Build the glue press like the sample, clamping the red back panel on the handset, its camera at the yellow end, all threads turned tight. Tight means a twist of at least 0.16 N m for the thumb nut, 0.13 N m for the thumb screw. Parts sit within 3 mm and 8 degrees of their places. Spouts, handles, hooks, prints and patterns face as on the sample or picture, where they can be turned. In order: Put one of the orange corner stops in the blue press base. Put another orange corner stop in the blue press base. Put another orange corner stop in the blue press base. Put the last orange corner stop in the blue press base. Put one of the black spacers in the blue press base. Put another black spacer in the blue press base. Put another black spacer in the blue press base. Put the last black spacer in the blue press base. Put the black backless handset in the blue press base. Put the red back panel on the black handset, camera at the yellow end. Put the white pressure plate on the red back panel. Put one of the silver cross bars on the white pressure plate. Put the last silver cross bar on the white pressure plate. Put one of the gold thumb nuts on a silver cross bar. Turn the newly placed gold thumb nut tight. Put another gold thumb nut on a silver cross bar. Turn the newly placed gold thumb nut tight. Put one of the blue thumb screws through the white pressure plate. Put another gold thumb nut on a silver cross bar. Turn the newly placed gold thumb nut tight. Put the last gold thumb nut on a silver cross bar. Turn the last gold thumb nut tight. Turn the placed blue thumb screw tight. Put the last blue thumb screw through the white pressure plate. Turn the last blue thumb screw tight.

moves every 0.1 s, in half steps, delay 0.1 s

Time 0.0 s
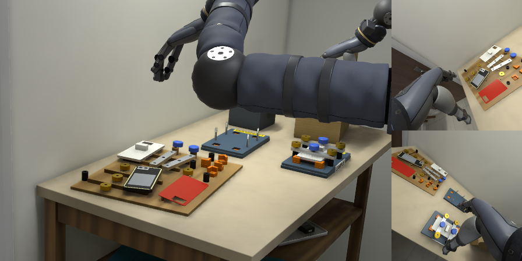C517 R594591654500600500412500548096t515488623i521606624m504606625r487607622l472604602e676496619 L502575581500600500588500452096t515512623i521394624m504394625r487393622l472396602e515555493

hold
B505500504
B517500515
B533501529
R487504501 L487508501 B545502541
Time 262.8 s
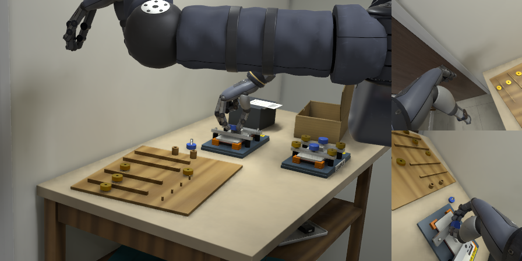C517 R534630691501600501400501506016t518529624i523558624m507563625r490543555l478542550e621547659 L461558566500600500595500470096t515512623i521394624m504394625r487393622l472396602e490538483

hold
R502502506t497504499m500497499
R502510503t504500500m500499500
Rt505498500i500502500m500501500
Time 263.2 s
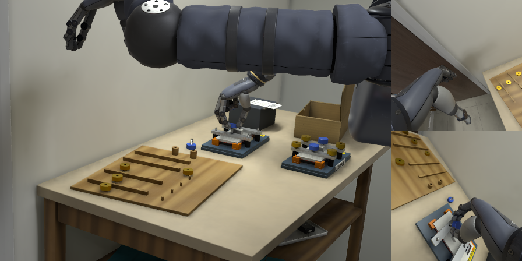C517 R534630692501600502400501506017t513529624i523557624m507564625r490543555l478542550e621547659 L461558566500600500595500470096t515512623i521394624m504394625r487393622l472396602e490538483

Rt503497500i500504500m500502499
Rt501496500i500505501m500504500
Rt500494500i500510501m500507500r500499502l500499501
Rt499496500i500510501r500496504l501498505
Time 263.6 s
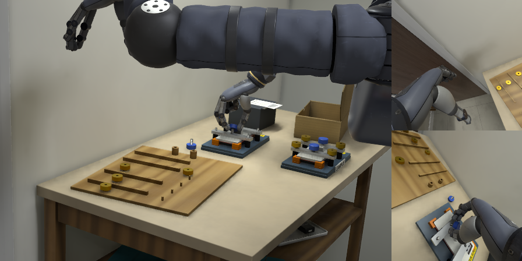C517 R535631692501600501400501506024t517525624i523562624m507567625r490543556l478542551e621547659 L461558566500600500595500470096t515512623i521394624m504394625r487393622l472396602e490538483

Rt498497501i500508501m499504501r500499505l500499504
Ri501505501r500499503l501498504
Rm499501500r500501504l501499504
R500496500t499500500r500500504l501499504
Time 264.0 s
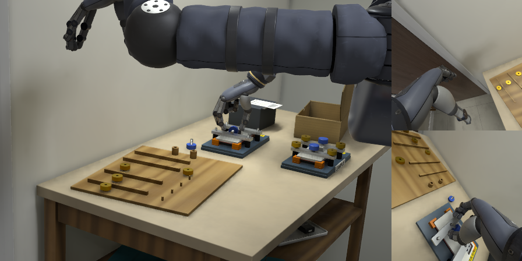C517 R534631692501600501400501506036t516521625i524572625m507572626r490541561l478539556e621547659 L461558566500600500595500470096t515512623i521394624m504394625r487393622l472396602e490538483

R500490500i500501500
R500484500r500500502
R500478500l500500501
R500474500r500499501
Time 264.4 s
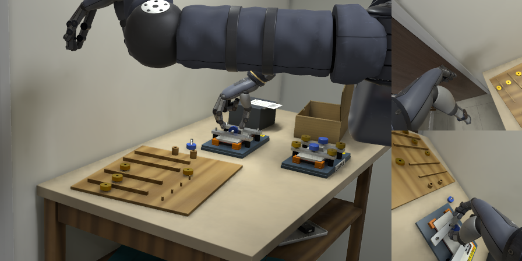C517 R534628692501600501400501506037t515521625i524573625m506573625r490541565l479539559e622546659 L461558566500600500595500470096t515512623i521394624m504394625r487393622l472396602e490538483

R499476498r500499501
R499482498
R500490500
hold
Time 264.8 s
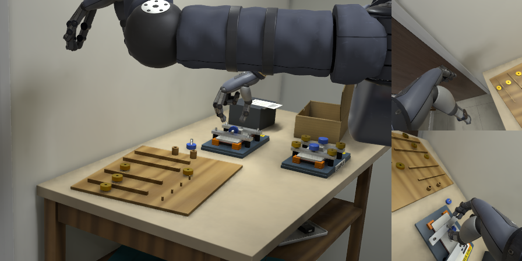C517 R534624692501600501400501506037t515521625i524573625m506573625r490540566l479539560e622544659 L461558566500600500595500470096t515512623i521394624m504394625r487393622l472396602e490538483

hold
hold
Rt500495500i499506501m500495498
Rt500485502i497517502m499480485
Rt500475500i496526500m499474468
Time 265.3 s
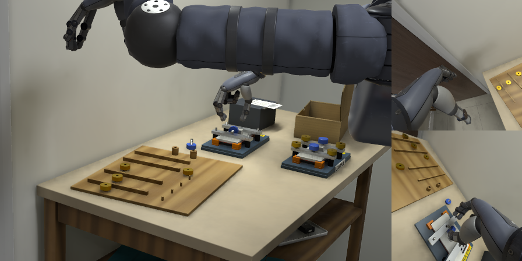C517 R534624692501600501400501506042t515515625i523580627m506564621r490540566l479539560e622544659 L461558566500600500595500470096t515512623i521394624m504394625r487393622l472396602e490538483

Rt500473498i494525497m500478460
Rt500481497i494515496m501492470
Rm501499483
Ri498502499m501500492
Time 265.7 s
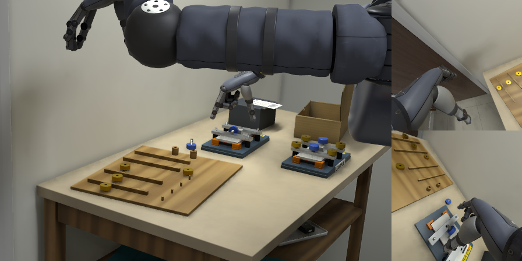C517 R534624692501600501400501506071t515489623i516605624m506544579r490540566l479539560e622544659 L461558566500600500595500470096t515512623i521394624m504394625r487393622l472396602e490538483

hold
Rm500499498
Rt500508501i500490502
R501498502496502501500t500516502i500482502
R502498503492506503500t500515501i500484501
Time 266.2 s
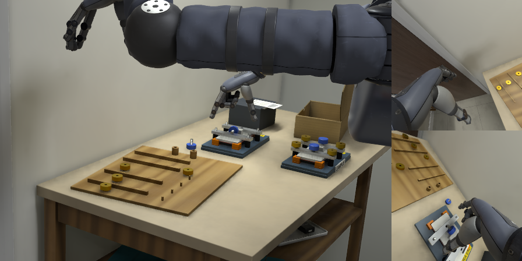C517 R534624692501600501400501506064t515493624i515600625m506543575r490540566l479539560e622544659 L461558566500600500595500470096t515512623i521394624m504394625r487393622l472396602e490538483

R502500506488510503500t500512500i500488500
R503500508481512503500t500510500i500489500
R504500509476514504500t500512500i500489500
R506502513474516505500t500504500i500497500m500500499
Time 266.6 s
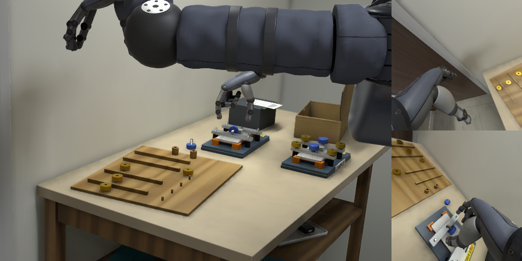C517 R535624693499599489401500514038t515509625i515581626m506543575r490540566l479539560e621546659 L461558566500600500595500470096t515512623i521394624m504394625r487393622l472396602e490538483

R506504513472518504500t500508499i500494499m500500497r500500498l500501498
R506506513472518504500t500502500i500498500m500501500r500500501l501500500
R506508513473518503500t500503500m500500501r500500501
R505508511474518505500t500502500i500497500m500500501r500500501l500500501
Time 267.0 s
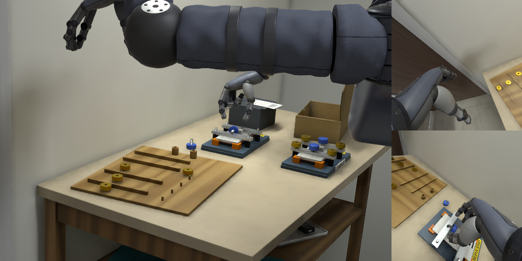C517 R536625695493595469404501526028t515516624i515576625m506544573r490540565l479539559e619550659 L461558566500600500595500470096t515512623i521394624m504394625r487393622l472396602e490538483

R504508509474516505500t500501500i500501500
R505510508476514504500i500501500
R504512507482512502500
R503510505488510500500
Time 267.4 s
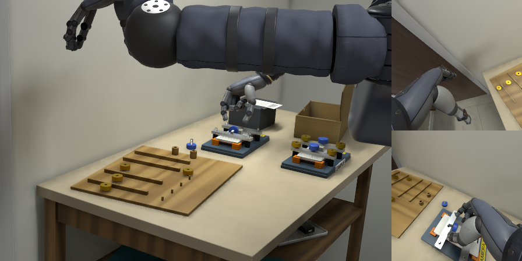C517 R537627696485587453407504537027t515517624i515576625m506544574r490540566l478539560e616555658 L461558566500600500595500470096t515512623i521394624m504394625r487393622l472396602e490538483

R502510503492506503500
R501508502496502501500
R500506500
R500504500500500500500
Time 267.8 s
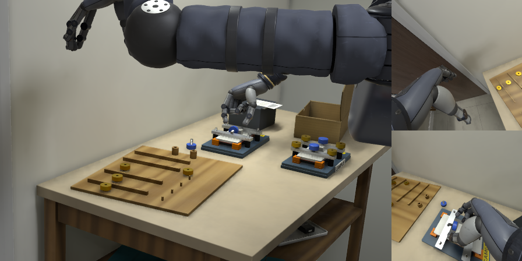C517 R537628697483585450409506540028t515517624i515576625m506544574r490540566l478539560e614557658 L461558566500600500595500470096t515512623i521394624m504394625r487393622l472396602e490538483

hold
hold
hold
R500506500
R502512499500498500500e491502501
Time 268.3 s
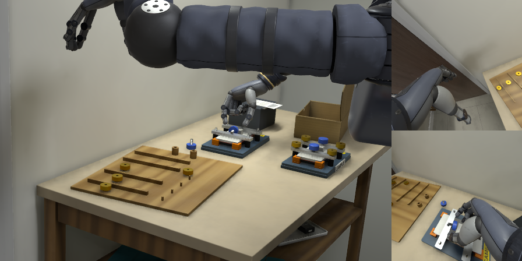C517 R537629697483585450409505540028t515517624i515576625m506544574r490540566l478539560e614558658 L461558566500600500595500470096t515512623i521394624m504394625r487393622l472396602e490538483

R501514497
R500514500
R500516500
R500514500
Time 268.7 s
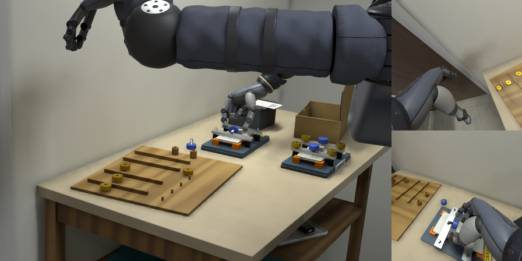C517 R537632697483585449408505540028t515517624i515576625m506544574r490540566l478539560e612559657 L461558566500600500595500470096t515512623i521394624m504394625r487393622l472396602e490538483

R500510500
R500506500
hold
hold
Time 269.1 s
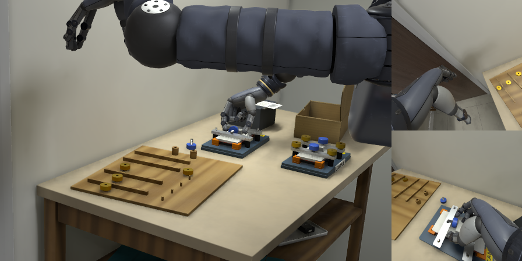C517 R537634697483585449408505540028t515517624i515576625m506544574r490540566l478539560e611560657 L461558566500600500595500470096t515512623i521394624m504394625r487393622l472396602e490538483

hold
Rt500505500i500495500
hold
Rt500505500i500495500
Rt500504500i500495500
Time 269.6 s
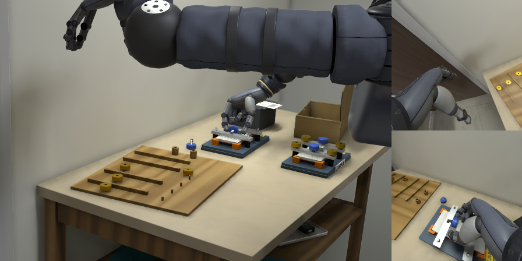C517 R537634697483585449408505540021t515522624i516572625m506544574r490540566l478539560e611560657 L461558566500600500595500470096t515512623i521394624m504394625r487393622l472396602e490538483

Rt500504500
Rt500504500i500495500
Rt500505500i500495500
Rt500505500i500495500
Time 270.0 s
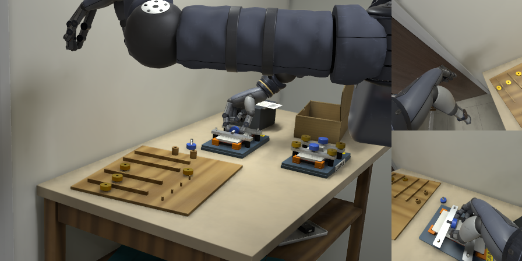C517 R537634697483585449408505540014t515526625i516567626m506544574r490540566l478539560e611560657 L461558566500600500595500470096t515512623i521394624m504394625r487393622l472396602e490538483

Rt500501500i500499500
Rt500505498i500495498r500500499
Rt501509497i501490497m500500497r500500497l501500497
Rt501512497i501488497
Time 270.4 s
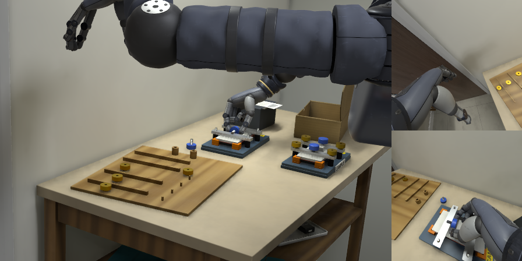C517 R537634697483585449408505540012t515527624i515565625m506544573r490540565l479539559e611560657 L461558566500600500595500470096t515512623i521394624m504394625r487393622l472396602e490538483

Rm500500497r500500497
Rm500500497r500500497l501500498
Rm500500497l501501498
Rm500500497r500500497l500500498
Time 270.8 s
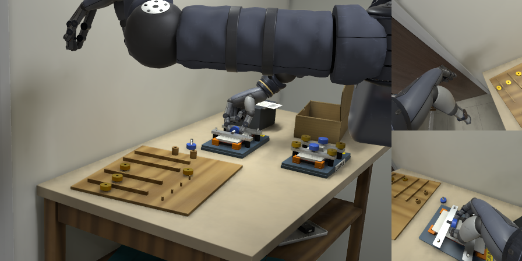C517 R537634697483585449408505540012t515527624i515565625m506544569r490540561l479540555e611560657 L461558566500600500595500470096t515512623i521394624m504394625r487393622l472396602e490538483

Rm500500497r500500497l500500498
R500496500
R500490500m500500497r500501498l500501498
R500482500502500499500
R499476498506500498500
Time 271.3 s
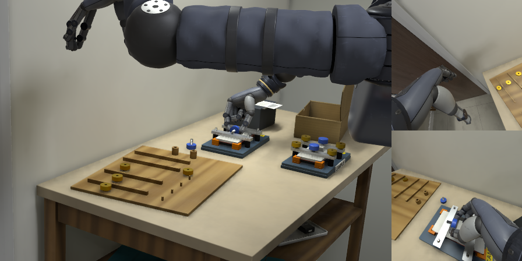C517 R537633697483585449408505540012t515527624i515565625m507544565r490540558l479540553e612559657 L461559566500600500595500470096t515512623i521394624m504394625r487393622l472396602e490538483

R497472495512498497500t500511497m500501498r499501499l500501499
R496470491518496495500
R491472482526496495500
R485476477532496494500r500501499l500501499
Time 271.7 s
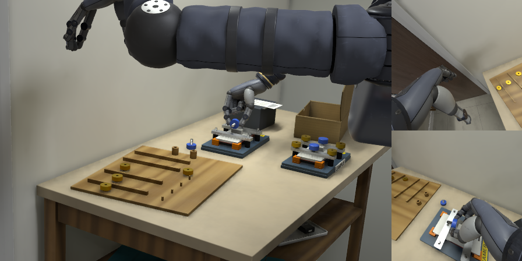C517 R536627696486590459408504538012t515528624i515565625m507545563r490541557l478541552e619550659 L461558567500600500595500470096t515512623i521394624m504394625r487393622l472396602e490538483

R480480470533494493500
R474484464535494491500
R472488461535494491500
R471490459533494493500
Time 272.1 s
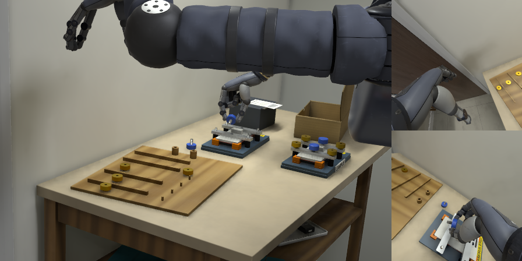C517 R532624690493598483406500535012t514528624i515565625m507545563r490542556l478542551e623543659 L461558566500600500595500470096t515512623i521394624m504394625r487393622l472396602e490538483

R470494458531494492500
R466496455532496494500
R465498454533496493500
R465500454535494491500
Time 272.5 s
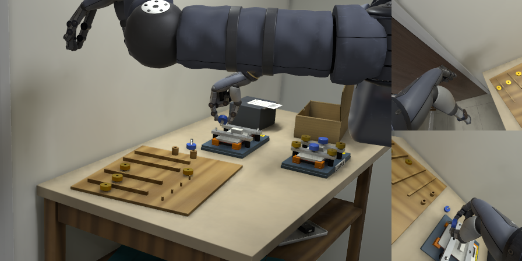C517 R525623681499600507405497531012t514528624i515565625m507545563r490542556l478542551e621545659 L461558566500600500595500470096t515512623i521394624m504394625r487393622l472396602e490538483

R464502456538494492500
R464504456538494492500
R467506457536496493500
R469508460536496493500
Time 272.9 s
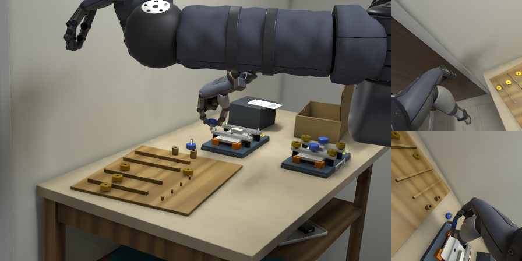C517 R518623672504594533403495525012t514528624i515565625m507545563r490542556l478542551e614553659 L461558566500600500595500470096t515512623i521394624m504394625r487393622l472396602e491538483

R473512463535494491500e454542492
R474514464535494491500e452542488
R475516466535494491500e454546485
R480522470535494491500e456548481
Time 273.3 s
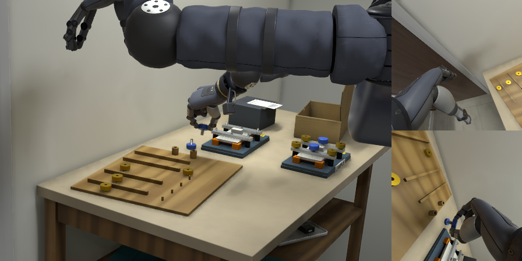C517 R512625665508582557402495521012t514528624i515565625m507545563r490542556l478542551e604563656 L461558566500600500595500470096t515512623i521394624m504394625r487393622l472396602e490538483

R484524475537494490500e458544480
R487524480536494493500
R489522483533494493500
R494522487529496493500
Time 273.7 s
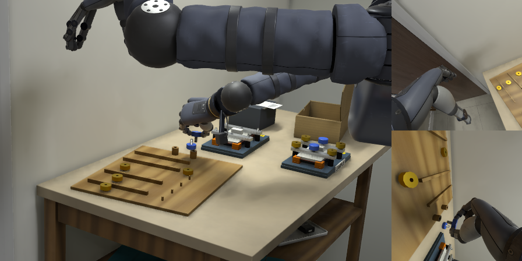C517 R508630661509563577401496515012t514528624i515565625m507545563r490542556l478542551e596572652 L461559566500600500595500470096t515512623i521394624m504394625r487393622l472396602e490538483

R497516492523496495500
R501512497515498497500
R502508499509498499500
R500504500
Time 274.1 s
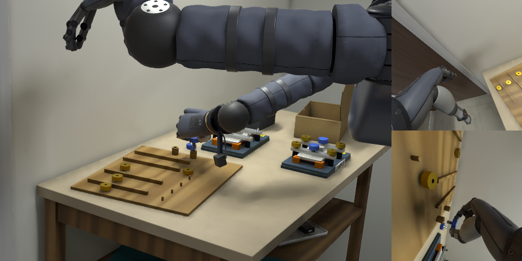C517 R508633660509551586401497512012t514528624i515565625m507545563r490542556l478542551e593576649 L461559566500600500595500470096t515512623i521394624m504394625r487393622l472396602e490538483

R500502500
hold
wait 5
R500502500498500501500
R501504497498500504500
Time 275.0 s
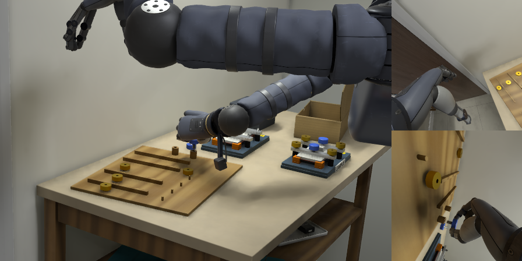C517 R508633660509550586401497512012t514528624i515565625m507545563r490542556l478542551e593576649 L461558566500600500595500470096t515512623i521394624m504394625r487393622l472396602e490538483

R501506497
R499506498
R500506500
R500506500
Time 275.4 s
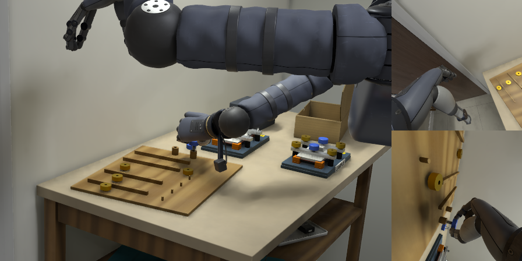C517 R507634660508551585401496512012t514528624i515565625m507545563r490542556l478542551e594577649 L461558566500600500595500470096t515512623i521394624m504394625r487393622l472396602e490538483

R500506500
R500508500
R501510502
R500510500
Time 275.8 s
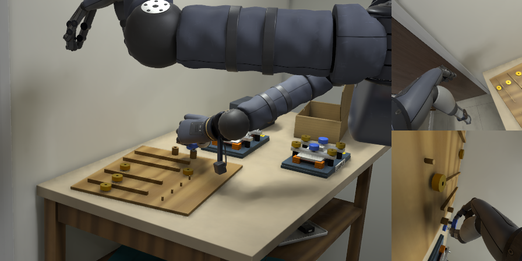C517 R507636660508551586401496512012t514528624i515565625m507545563r490542556l478542551e593577648 L461558566500600500595500470096t515512623i521394624m504394625r487393622l472396602e490538483

R500508500
R500508500
R500506500
R500504500t502511497r500501499
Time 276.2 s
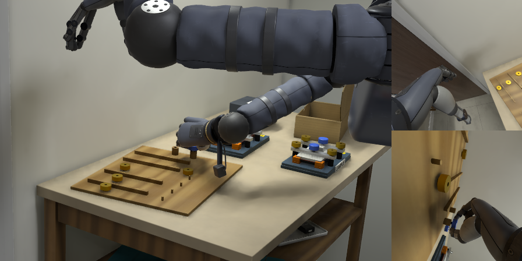C517 R507638660508551586401496512012t514527624i515565625m507545563r490542556l478542551e593578648 L461558566500600500595500470096t515512623i521394624m504394625r487393622l472396602e490538483

hold
hold
Rt501510498i501491497
Rt501505499i501496499
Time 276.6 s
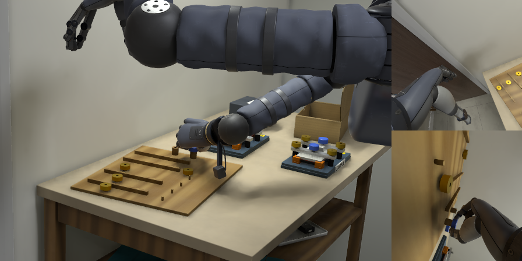C517 R508638660508551586401496512012t515527624i515564625m507545563r490543555l478542551e593578648 L461558566500600500595500470096t515512623i521394624m504394625r487393622l472396602e490538483

Rt500499500i500501500
Rt500498500i500502500
Rt500497500i500503500
Rt500496500i500504500
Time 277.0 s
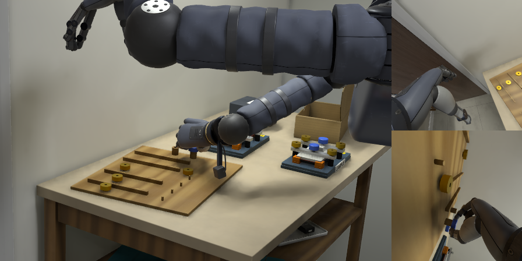C517 R507638660508551586401496512015t515525624i515566625m507545563r490543555l478542551e593578648 L461558566500600500595500470096t515512623i521394624m504394625r487393622l472396602e490538483

Rt500495500i500506500m500499504r500499502l500499501
Ri500505500m500498507r500498506l501497503
Rt500498500m500498507r500499504l501498506
Rm500500506r500499507l500499504
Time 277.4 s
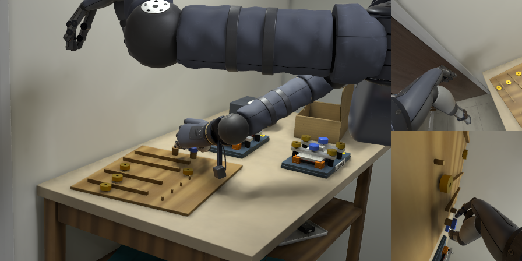C517 R507638660508551586401496512022t515521624i515572625m507543568r490541559l478540553e593578648 L461558566500600500595500470096t515512623i521394624m504394625r487393622l472396602e490538483

Rm500501505l500500502
Rr500499505l500500502
R502498499r500500502
R502492499r500500501
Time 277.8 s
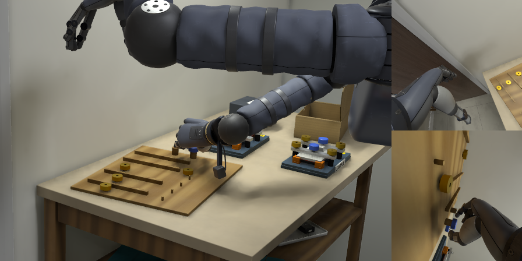C517 R507638660508551586401496512023t515520624i515573625m507544574r490540565l478540557e593578648 L461558566500600500595500470096t515512623i521394624m504394625r487393622l472396602e490538483

R500484500l500500502
R500472500
R500464500
R500472500l501499501
